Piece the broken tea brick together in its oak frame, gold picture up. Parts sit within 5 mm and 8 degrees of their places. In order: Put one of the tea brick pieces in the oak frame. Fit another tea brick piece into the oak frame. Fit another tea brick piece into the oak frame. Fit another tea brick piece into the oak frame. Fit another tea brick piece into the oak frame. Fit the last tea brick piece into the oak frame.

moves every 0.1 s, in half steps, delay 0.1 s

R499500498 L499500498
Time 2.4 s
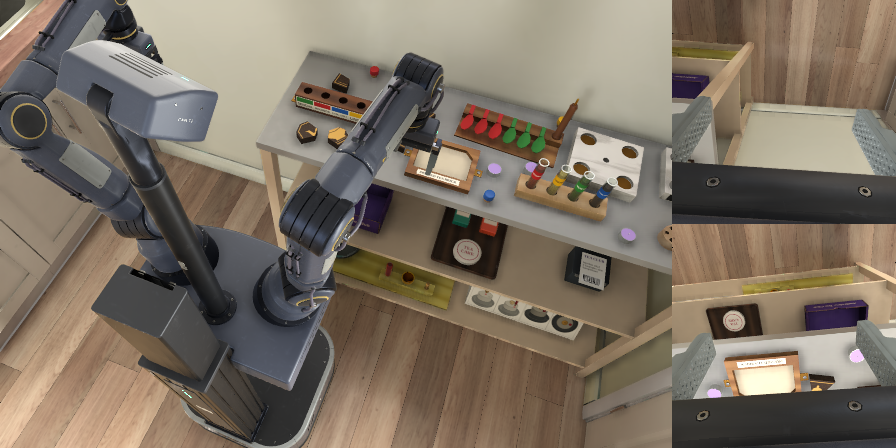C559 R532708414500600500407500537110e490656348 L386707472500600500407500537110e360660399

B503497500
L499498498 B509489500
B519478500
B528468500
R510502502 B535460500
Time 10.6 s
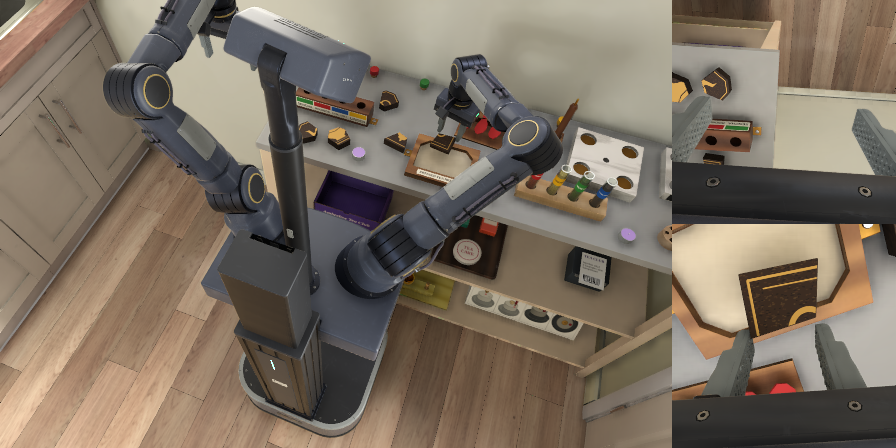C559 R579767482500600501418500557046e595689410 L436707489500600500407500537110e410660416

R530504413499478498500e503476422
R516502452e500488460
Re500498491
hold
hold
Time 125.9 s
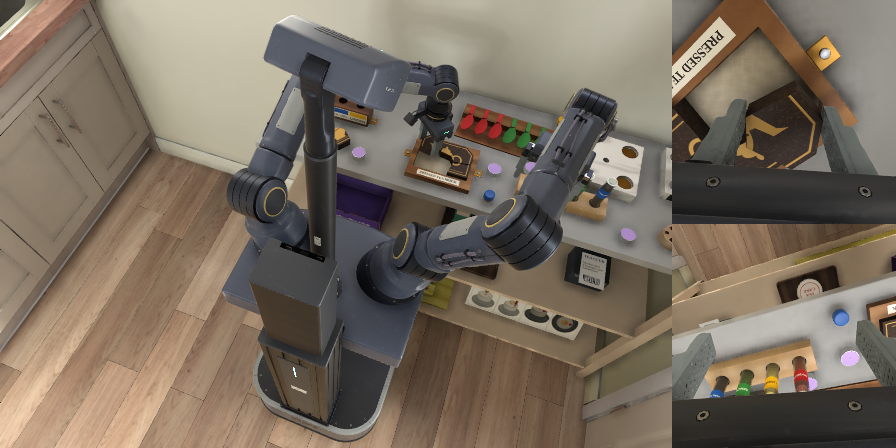C559 R612724411500600500416500554110e568664346 L564773480500600500459500591057e486706484

L499520503
L499514507
L499508507
L498502505
L498500501
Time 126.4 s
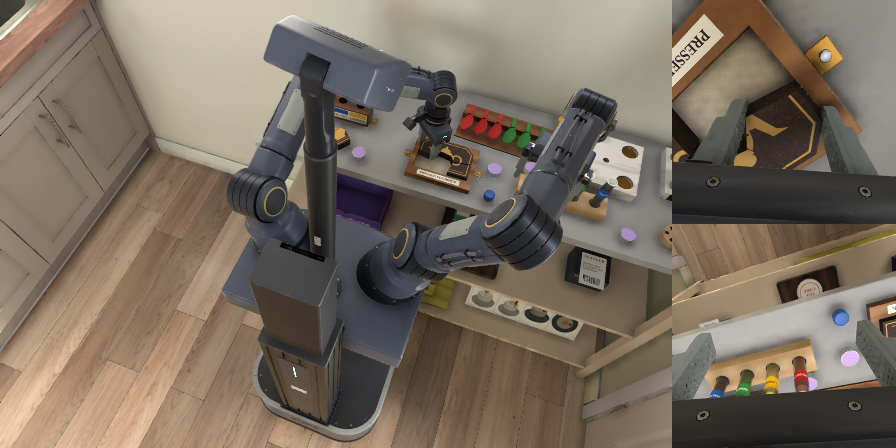C559 R612724411500600500416500554110e568664346 L564778481500600500459500591057e487708485

hold
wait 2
L497498499500500500510
L497498499500500500506
hold
hold
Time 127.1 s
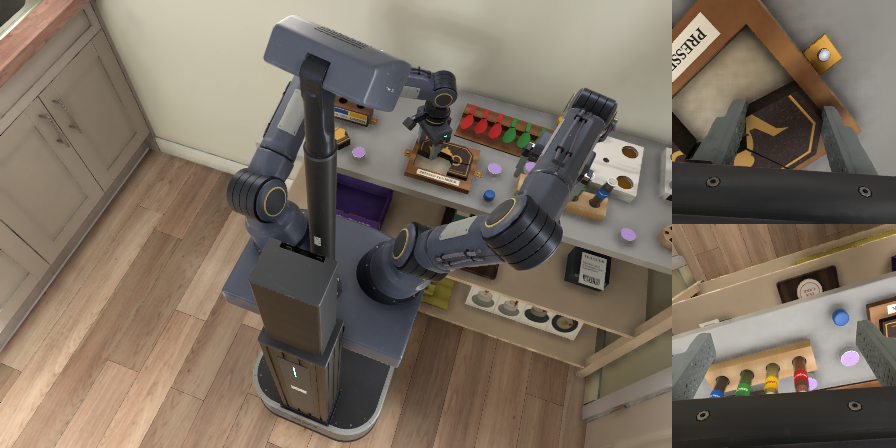C559 R612724411500600500416500554110e568664346 L564779481500600500459500591062e487708485

L497492499
L497480499e498500501
L495466503500500500504
L488460508500498500500
L473460525500492500500
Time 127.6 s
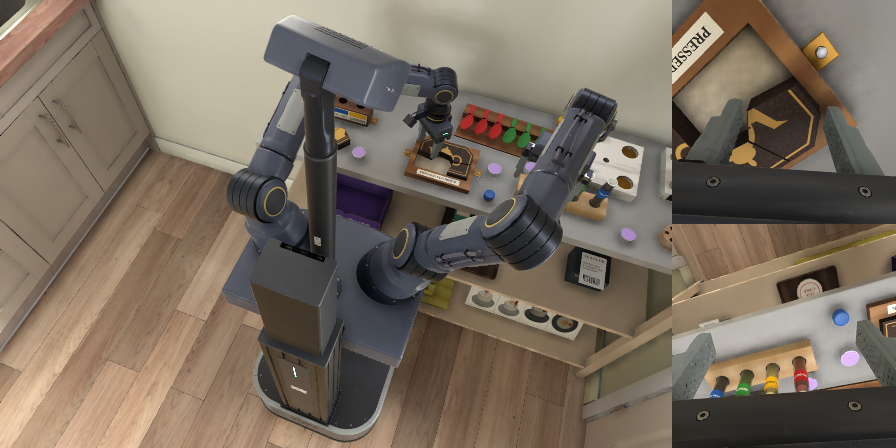C559 R612724411500600500416500554110e568664346 L564775481500600500459500591063e486707485

L449466549500484500500
L428474570500474500500
L417482583500466500500e423488517
L413488585500462500500e425496516
L412492588500462500500e429496511
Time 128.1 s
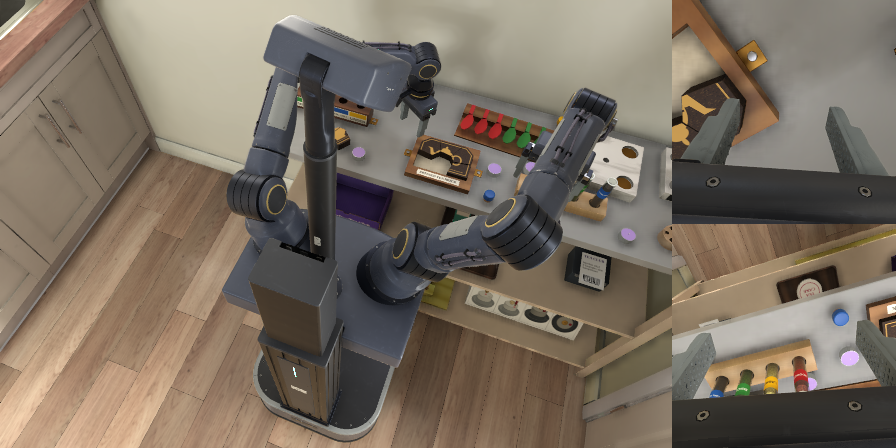C559 R612724411500600500416500553110e568664346 L551767496500600500444500583067e473702487

L411494590500460500500e433498510
L410496591500460500500
L411498589500460500500
L411498589501460502500
L411500589501460502500e457510504
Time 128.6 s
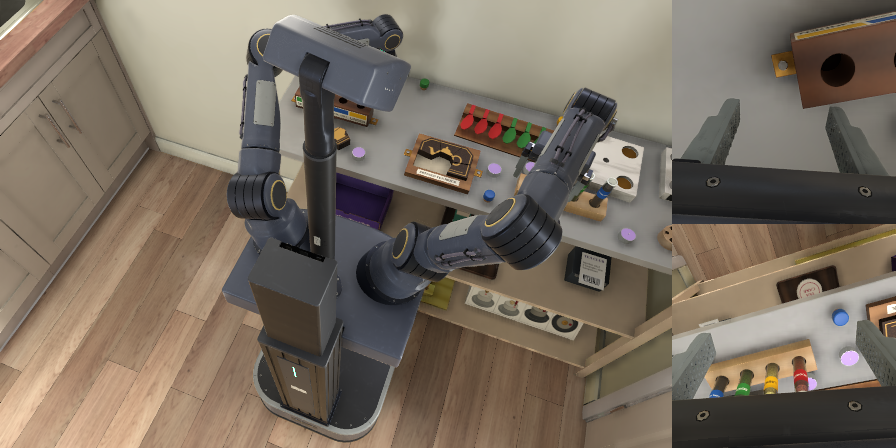C559 R612724411500600500416500554110e568664346 L528766520500600499418501557067e456701490

L411504589502462499500e463516508
L417508583502466499500e472518507
L426508574500472500500e483518506
L444510553500482500500e491518509
L467514533
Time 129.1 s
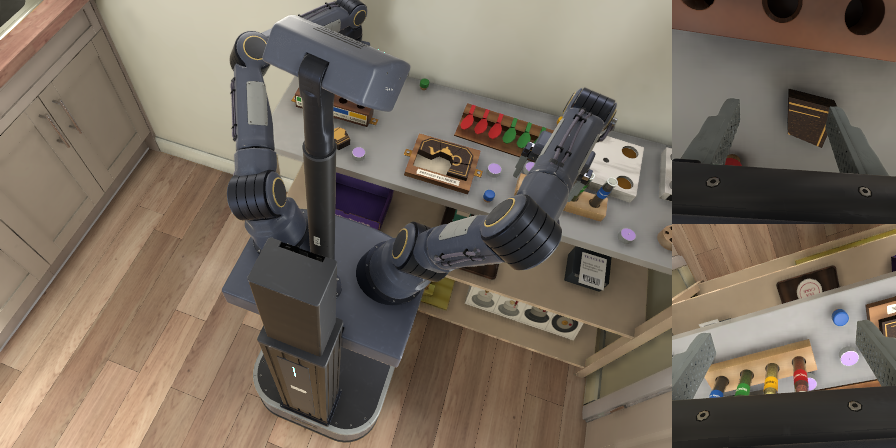C559 R612724411500600500416500554110e568664346 L506768543500600500404501528067e447705491

L483512515501498502500
L494504505
hold
L499498498502500499500
hold
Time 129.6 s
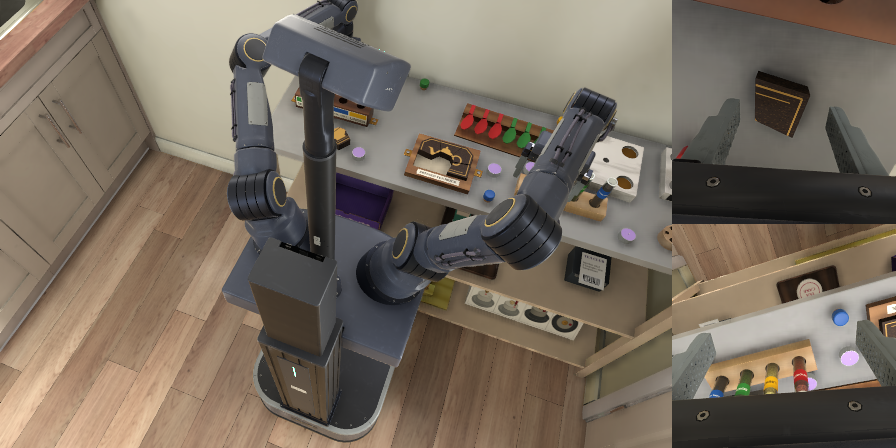C559 R612724411500600500416500554110e568664346 L502770548500600499403500525067e447707492

hold
L501510497
L501522497500498500500
L499538498
L497544499
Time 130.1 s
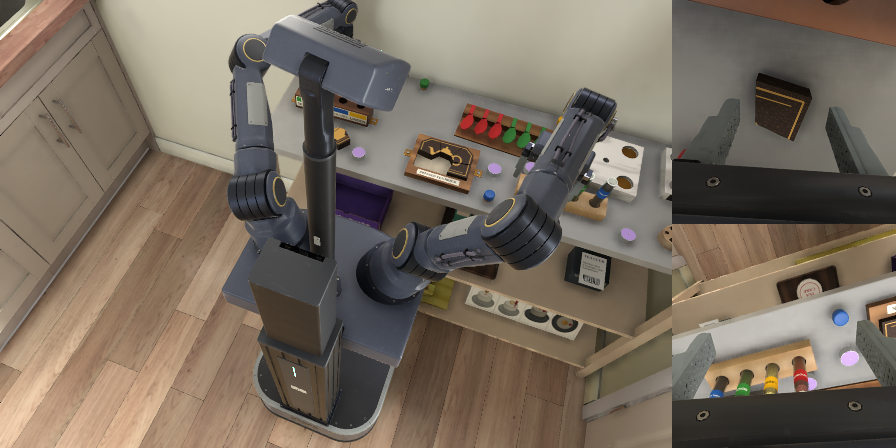C559 R612724411500600500416500554110e568664346 L502772547500600500403500524067e446708493

L497538499
L499524498
L499512498
hold
L499498498
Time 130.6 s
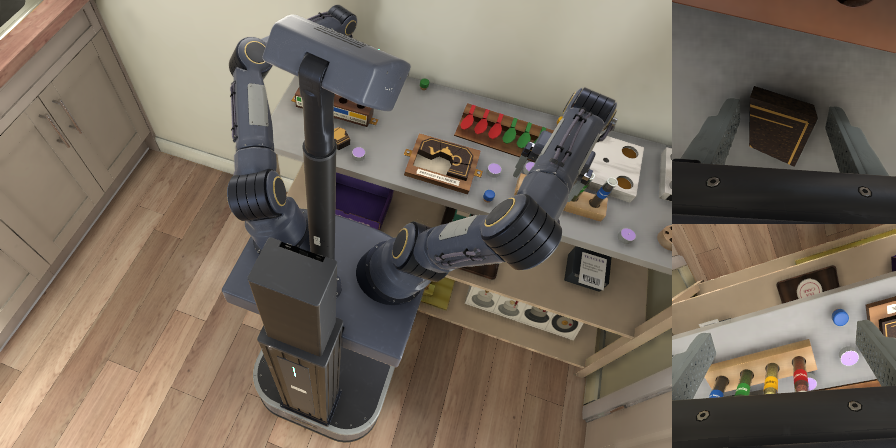C559 R612724411500600500416500554110e568664346 L502781548500600500403500524067e446711494

L499498498500500500478
hold
L499498498
hold
hold
hold
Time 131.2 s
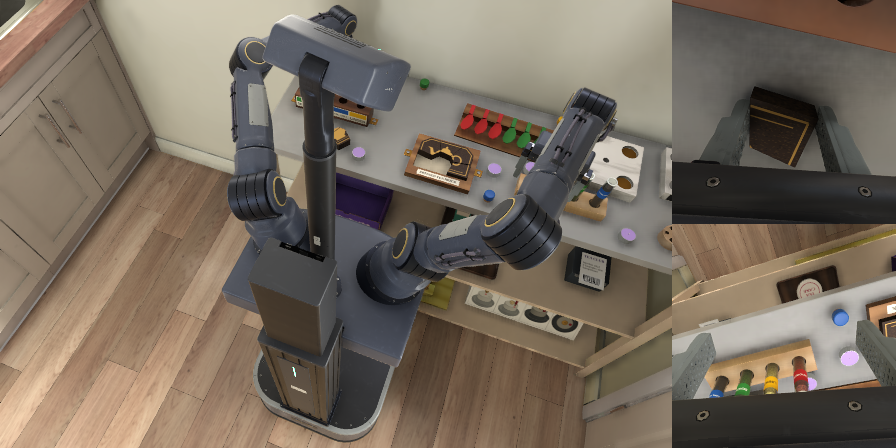C559 R612724411500600500416500554110e568664346 L502781548500600500403500524050e446711494

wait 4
L501498497
hold
hold
hold
L499484498
L500466496
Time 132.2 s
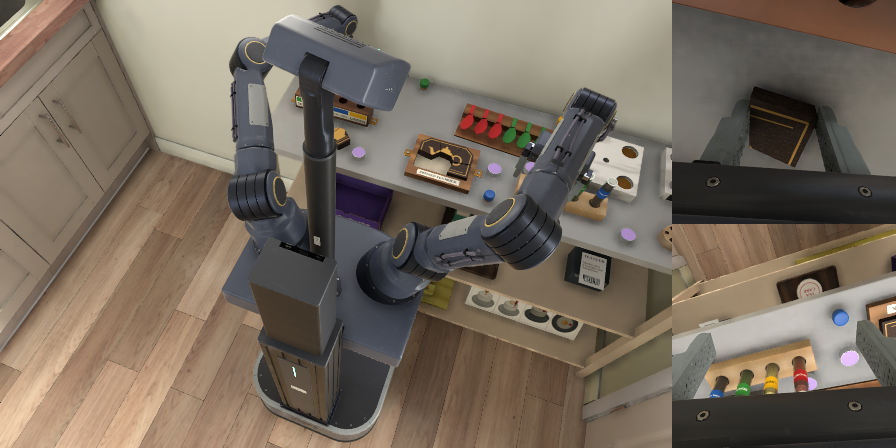C559 R612724411500600500416500554110e568664346 L502781547500600500403500524050e446711494

L507440487500498500500e500480491
L518424470
L539424444500498500500
L559436418500496500500
L572460400500496500500
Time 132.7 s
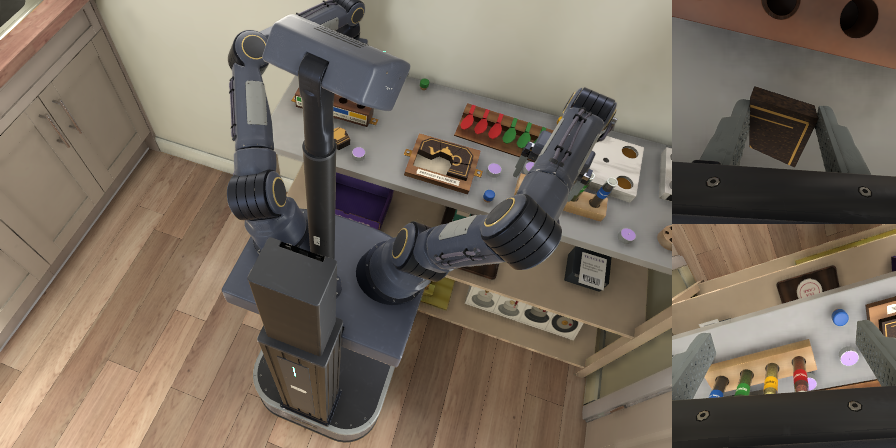C559 R612724411500600500416500554110e568664346 L508765539500600500402500522050e447703491

L578478393500496500500e524470485
L579492392500496500500e530480489
L581496391499494498500e538484492
L579498392e545484491
L580498389499496498500e554484488
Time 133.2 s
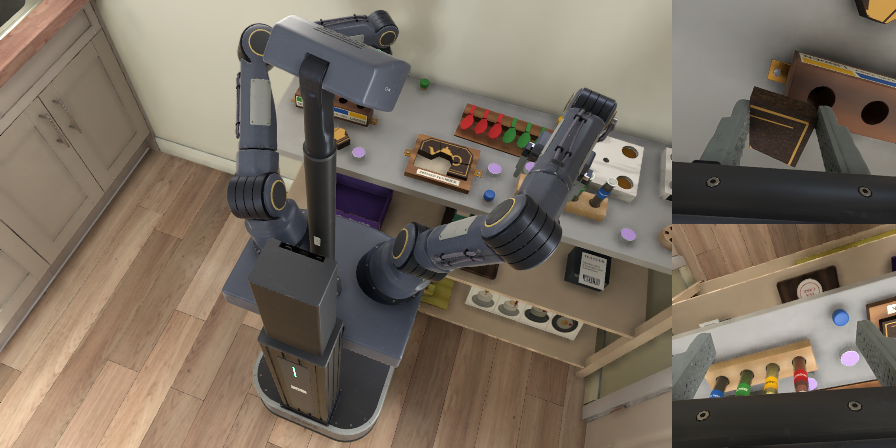C559 R612724411500600500416500554110e568664346 L528761512500600500402500517050e453695486

L579500387500496500500e563490488
L580502389500494500500e567494486
L578506393e573498485
L578514393499496498500e577502483
L570524404499496498500e574508482
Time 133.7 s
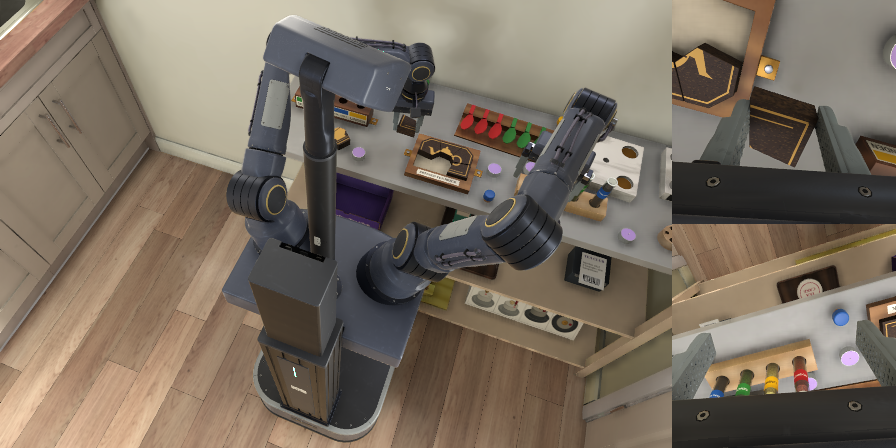C559 R612724411500600500416500554110e568664346 L550762483500600500401500514050e470692482

L555530423e564514485
L534532451500498500500
L515526477
L503516492
hold
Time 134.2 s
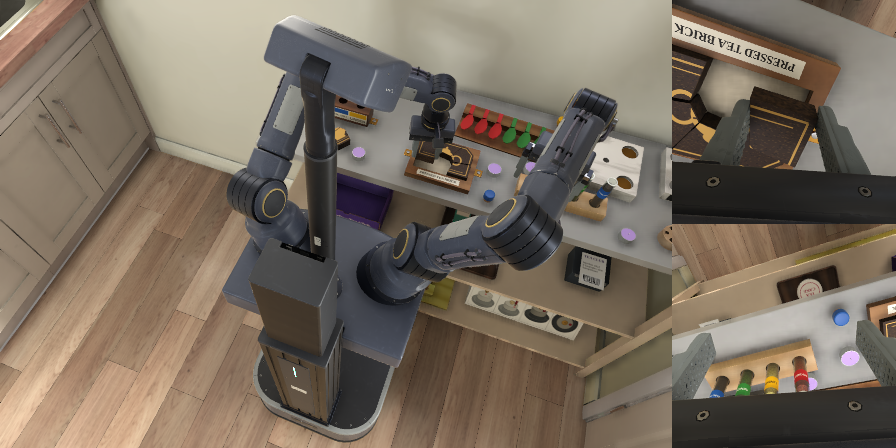C559 R612724411500600500416500554110e568664346 L560770468500600500401500511050e484695479

hold
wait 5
L496504500
L496510500
L497518499
L499520498
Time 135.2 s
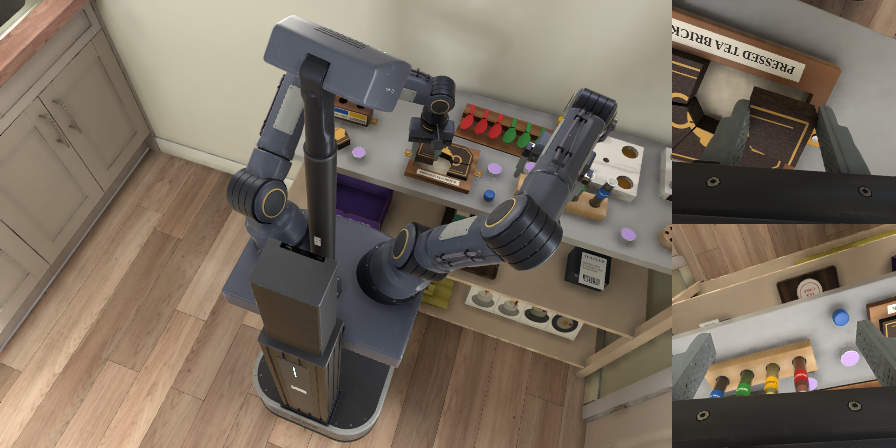C559 R612724411500600500416500554110e568664346 L560771468500600500401500511050e484696479

L497522499
L497522499
L497520499
L497514499
L496508500
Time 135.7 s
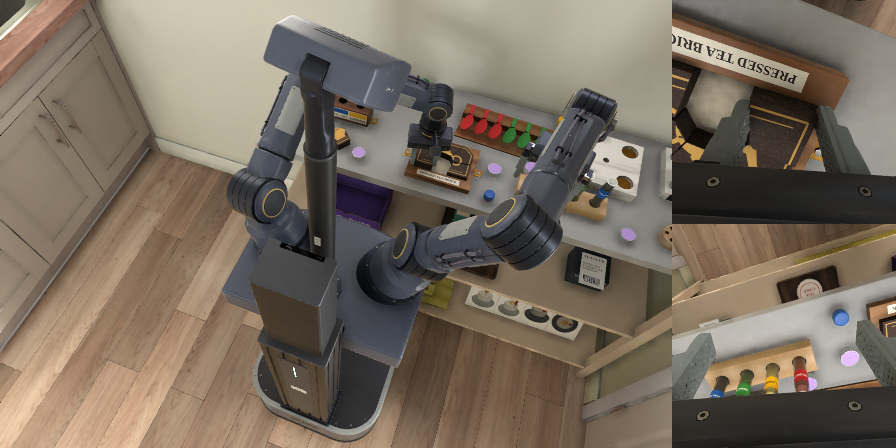C559 R612724411500600500416500554110e568664346 L560777468500600500401500512050e485698480

hold
L497500499
hold
hold
L496498497500500500510
L496498497499500498506
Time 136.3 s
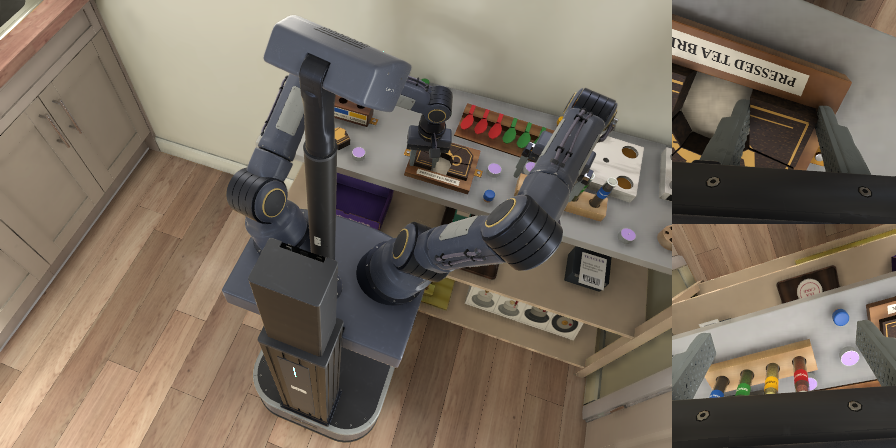C559 R612724411500600500416500554110e568664346 L560779468500600500401500511050e486698480

L497498499
L497498499500500500500
hold
hold
L497492499
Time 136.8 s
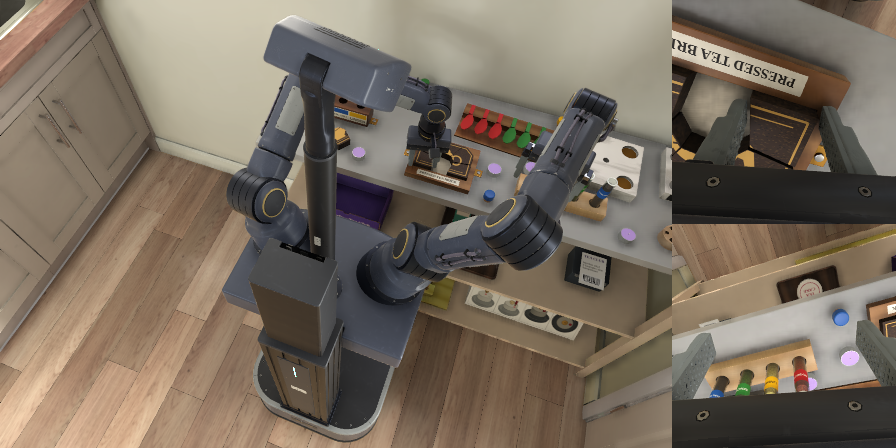C559 R612724411500600500416500554110e568664346 L560779468500600500401500512056e485698480

L497480499
L494466501500498500518e488490499
L485456506500496500500e479486499
L461458516500486500500e458476501
L432464526500472500500e434466502
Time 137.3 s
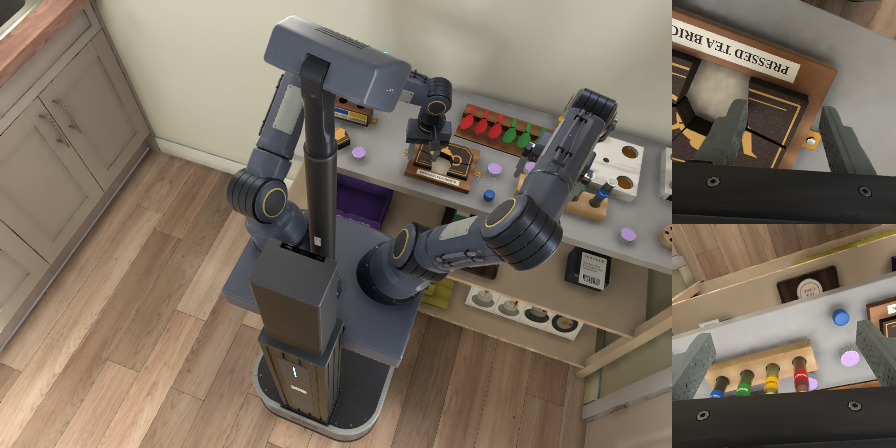C559 R612725411500600500416500554110e568664346 L558771469500600500400500509058e483696480

L407474539500458500500e411460503
L393484546500448500500e402460497
L387490547500444500500e397462488
L382494547500442500500e397464479
L384498546500444500500e403468473
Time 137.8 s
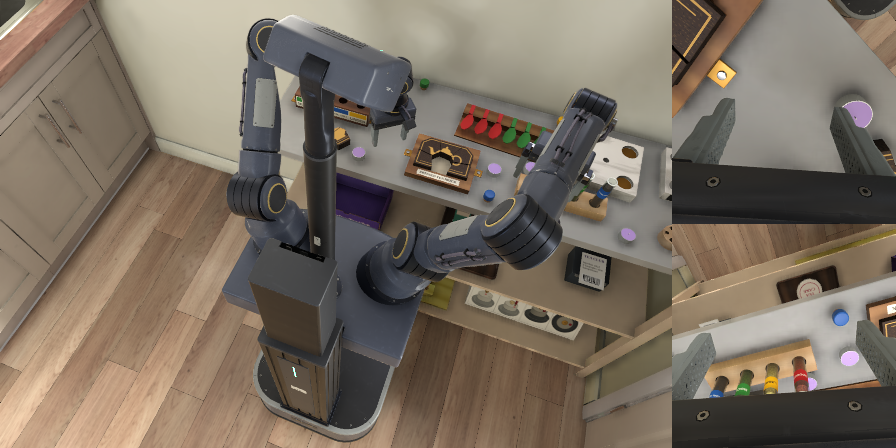C559 R612724411500600500416500553110e568663346 L532766480500600500406500467074e460686480

L385502548500444500500e411472467
L390504545498448501500e422476466
L405508538498456501500e439482468
L425512529501470502500e457488477
L452516520501484502500
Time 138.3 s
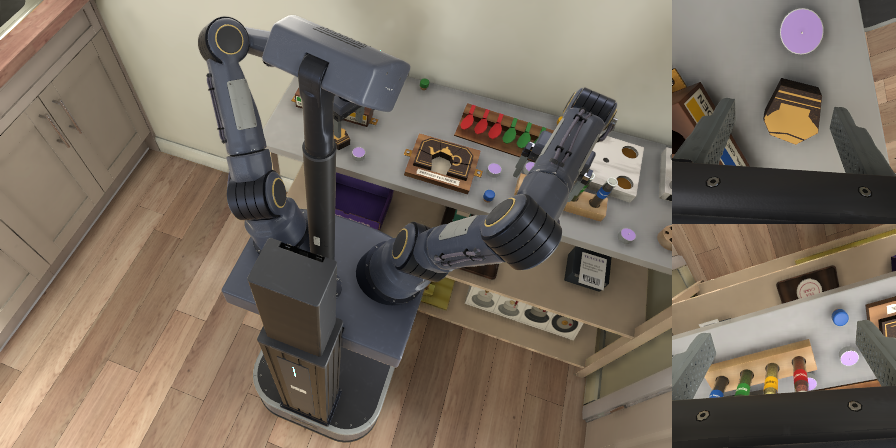C559 R612724411500600500416500554110e568664346 L505768492501600500430500429074e438679472

L476512510500494500500
L492506502
hold
hold
hold
hold
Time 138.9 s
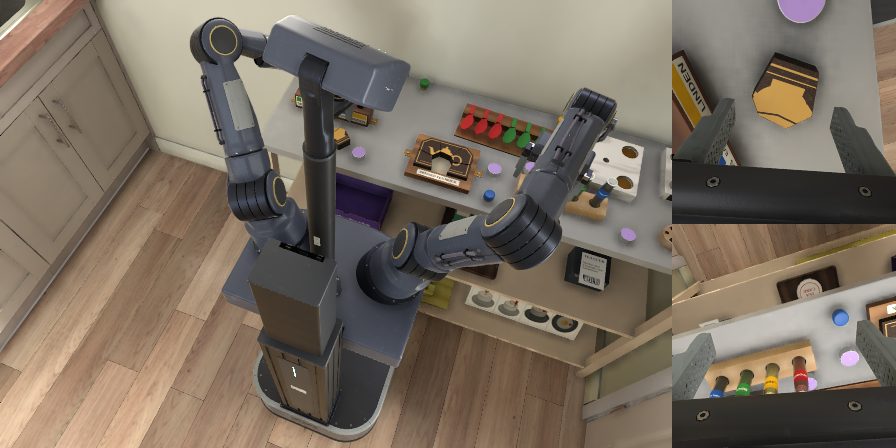C559 R612724411500600500416500553110e568663346 L501770494500600500433500426074e434678470

hold
L501500497
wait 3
L499508498
L499518498
L499530498
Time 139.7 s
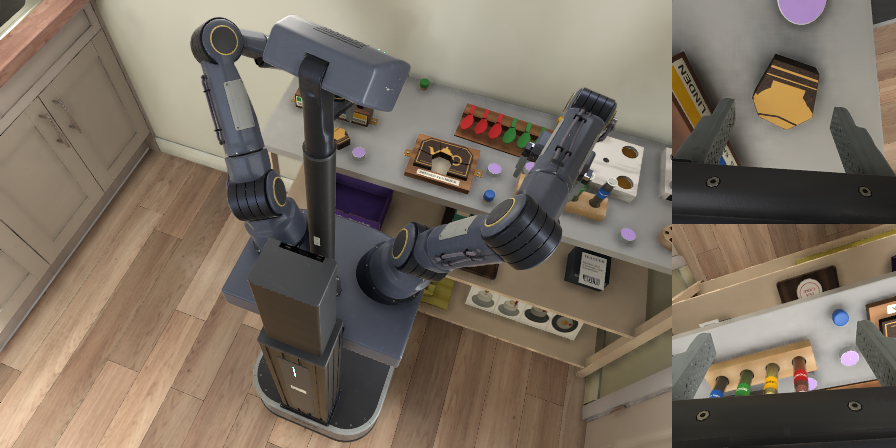C559 R612724411500600500416500554110e568663346 L501771494500600500433500426074e434679471

L499534498
L499530498
L499520498
L499510498
hold
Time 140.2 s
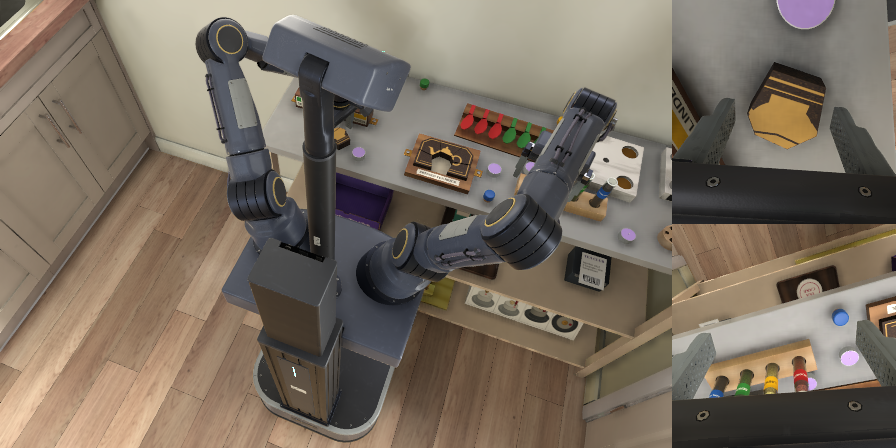C559 R612724411500600500416500554110e568663346 L501778494500600500433500426074e436681474

hold
L499498498500500500478
hold
hold
hold
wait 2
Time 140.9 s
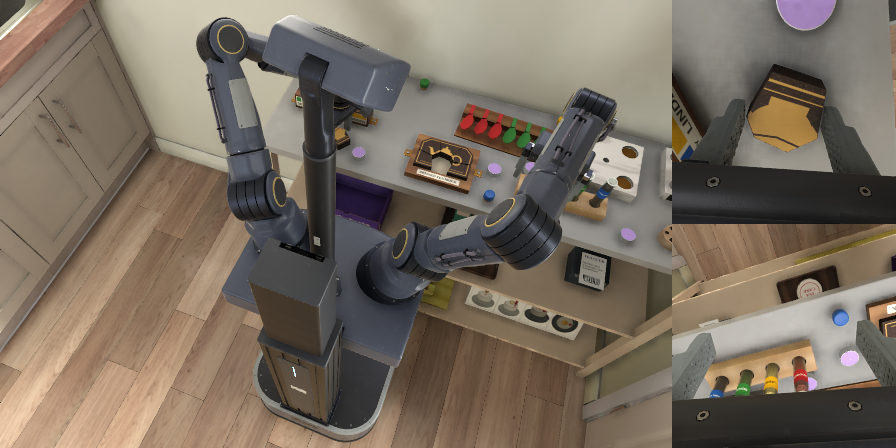C559 R612724411500600500416500554110e568663346 L501779494500600500433500426058e436681474

hold
L499498498500500500494
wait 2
L499484498
L503468496502502499500
L522454491502508499500e505492493
L547450483500518500500e521498502
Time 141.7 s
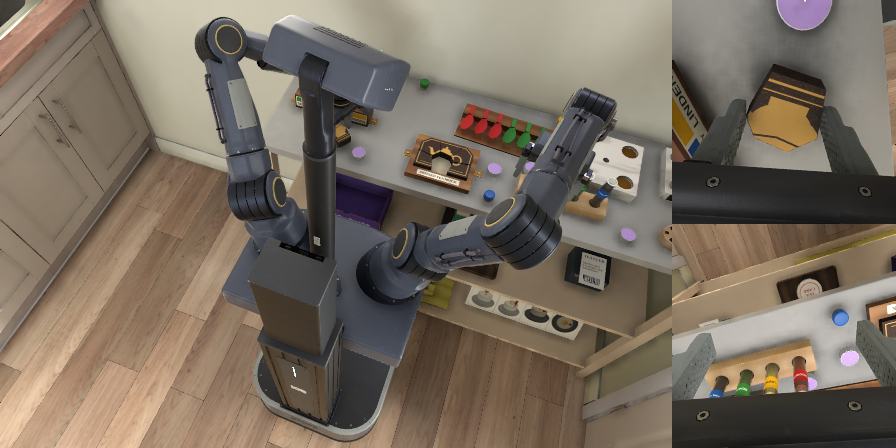C559 R612724411500600500416500554110e568663346 L502775494500600500432500427057e436680473

L580458472500530500500e549508520
L609468462500544500500e575518531
L624482457500550500500e595528537
L626490456500552500500e604534532
L623496455502550499500e608538523
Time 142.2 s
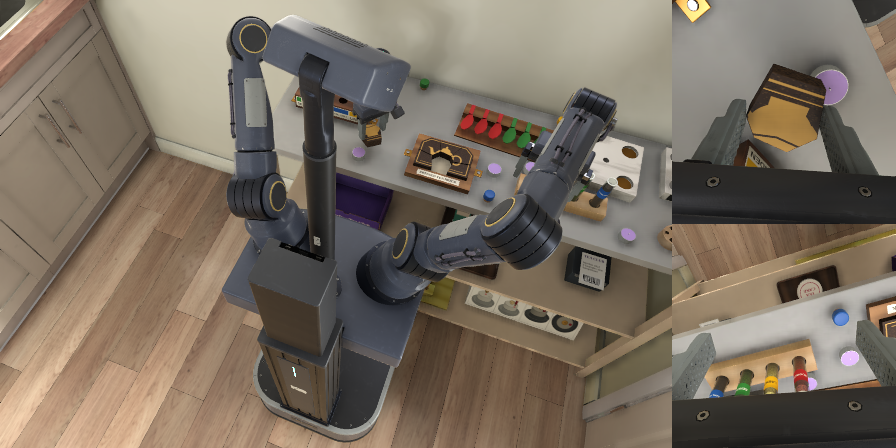C559 R612724411500600500416500554110e568663347 L527767485500600500411500454057e450683478

L625498454502550499500e613540514
L626498456499552498500e616542503
L624498457499550498500e617542492
L614502459501544497500e610540482
L601504464502536499500e595538476
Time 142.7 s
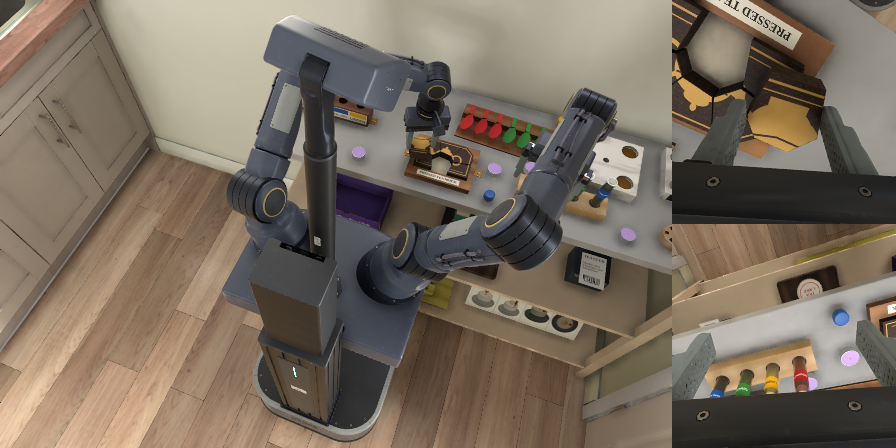C559 R612724411500600500416500554110e568664346 L560766473500600500400500498057e480694480

L569506476502522499500
L539506484
L515502494
L502498499499500498500
L497498499
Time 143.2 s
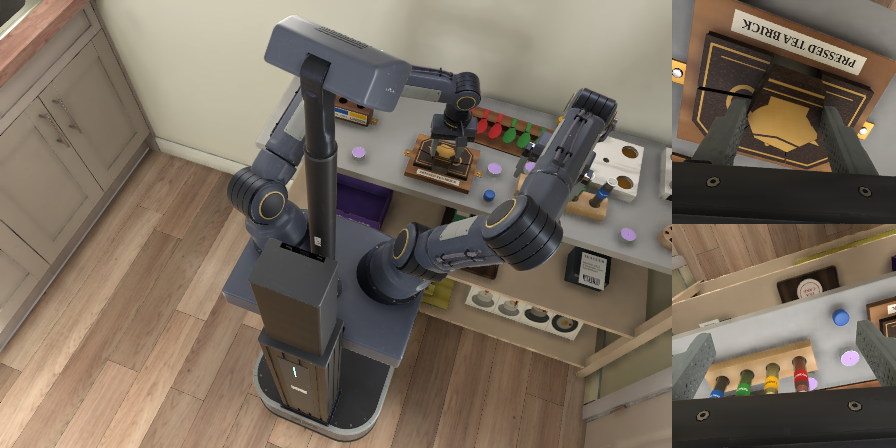C559 R612724411500600500416500554110e568664346 L574768469500600500401500511057e496700475

hold
hold
L497498499
hold
L496498500
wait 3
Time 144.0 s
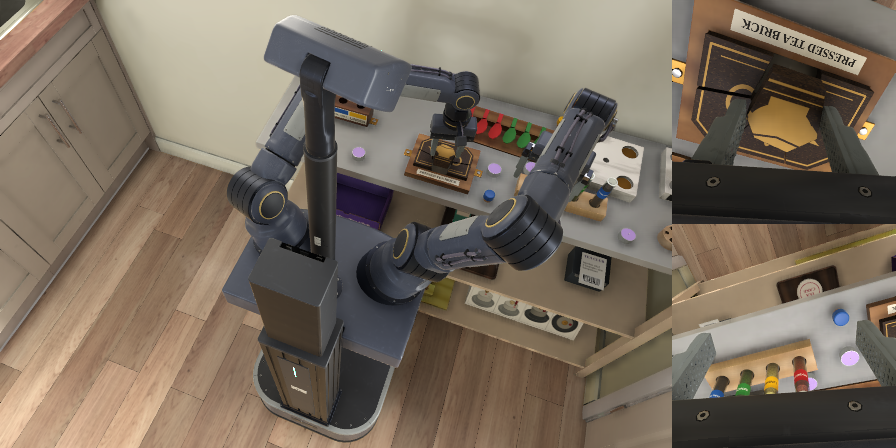C559 R612724411500600500416500554110e568664346 L574768469500600500401500511057e496700475

L496502497
L498508496
L496516497
L497522499
L497524499
L497522499
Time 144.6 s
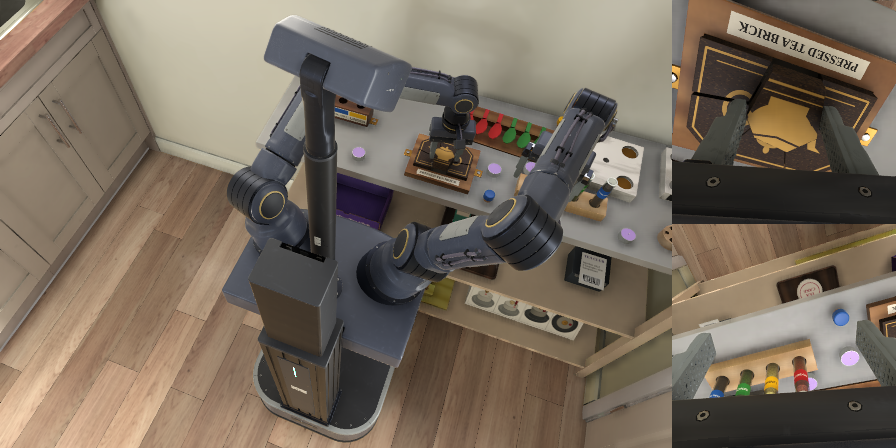C559 R612724411500600500416500554110e568664346 L574772468500600500401500511057e496701476

L497518499
L497512499
hold
L497500499
hold
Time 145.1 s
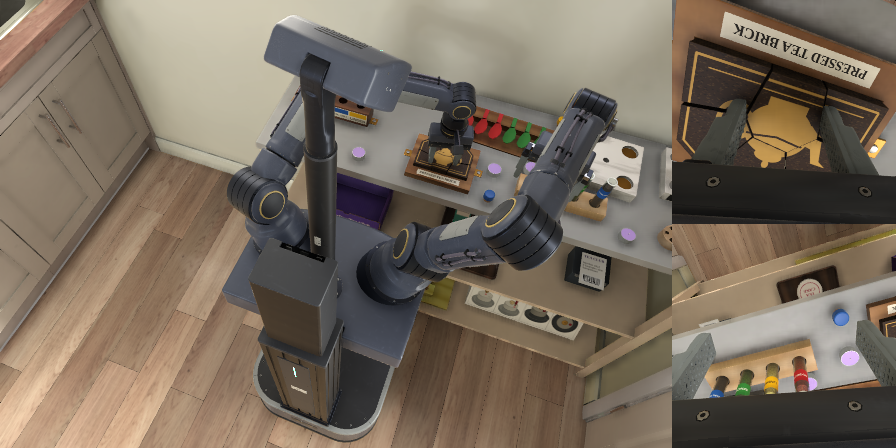C559 R612724411500600500416500554110e568664346 L574776468500600500401500511057e497703476

hold
L497498499500500500510
L497498499500500500506
hold
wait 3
L497492499500500500540
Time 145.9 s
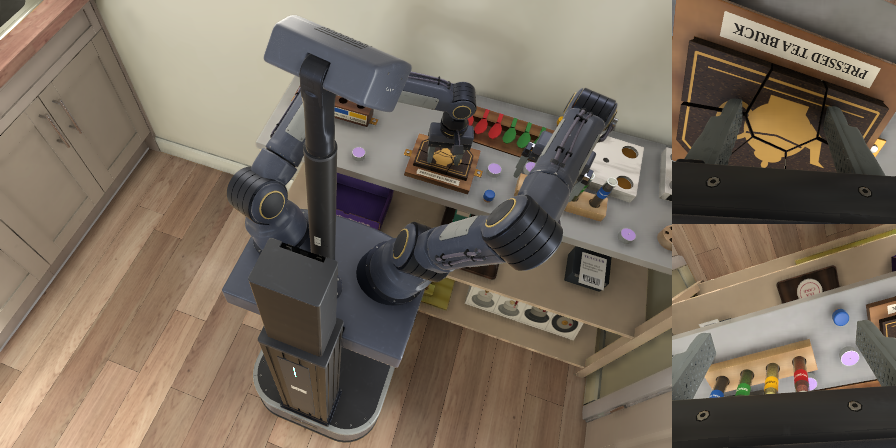C559 R612724411500600500416500554110e568664346 L574776469500600500401500511063e497703476

L497482499500500500540
L498464496502500499540
L498444492502500499540e495482491
L498422483500500500540e495474487
L499404476500500500532e498466479
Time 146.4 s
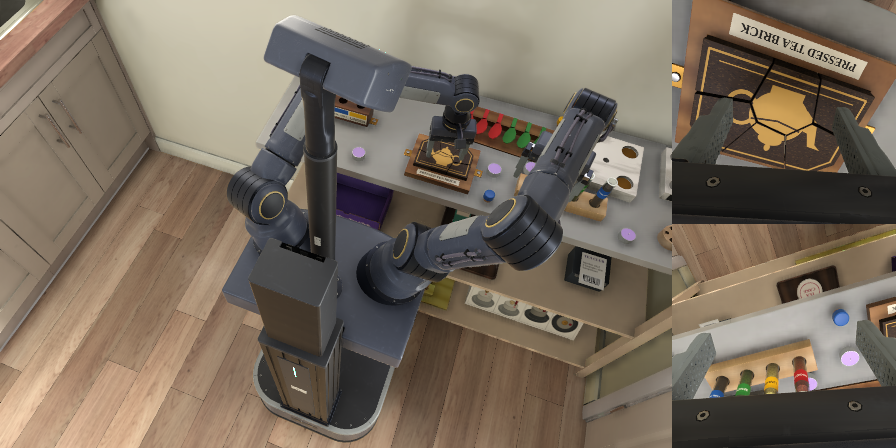C559 R612724411500600500416500554110e568664346 L574767468500600500401500511085e496700475

L499400471
L496414475
L496434479
L497456486
L498476492
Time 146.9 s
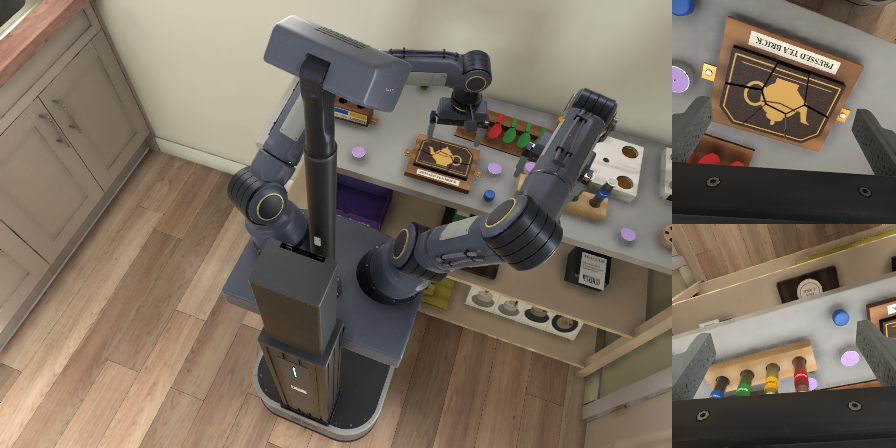C559 R612724411500600500416500554110e568664346 L574746462500600500401500511109e495691469

hold
hold
hold
hold
hold
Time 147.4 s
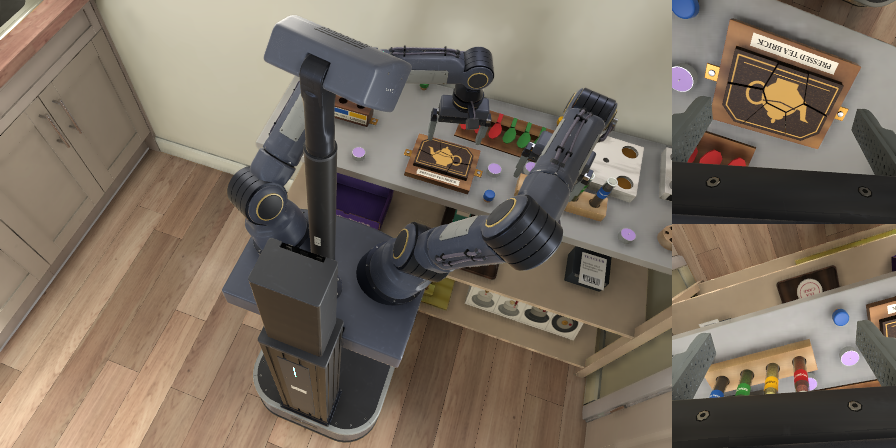C559 R612724411500600500416500554110e568664346 L574744461500600500401500511109e496690468

hold
hold
hold
hold
hold
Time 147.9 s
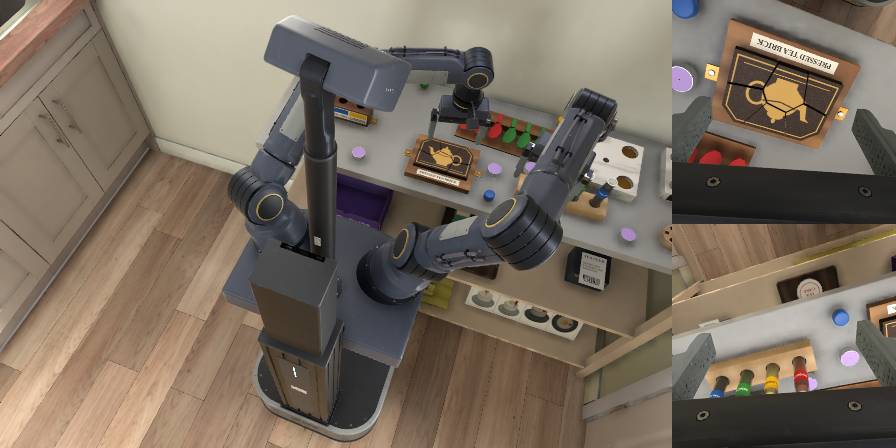C559 R612724411500600500416500554110e568664346 L574744461500600500401500511109e496690468

done
